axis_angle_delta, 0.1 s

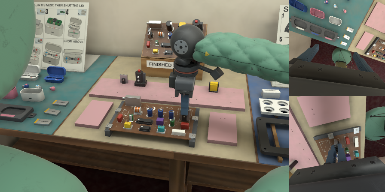R 635 -230 887, 0 0 -100, -99 11 0, 9. L 680 292 1086, 0 0 -100, 0 -100 0, 110. Camera -57 -213 1350, 85 12 -52, 12 -99 -4

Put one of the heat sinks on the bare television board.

right position: 0.0 0.0 -0.4; rotation: 0.67 -0.63 -0.38 0.1; gripper: 0.0
left position: 0.0 0.0 0.0
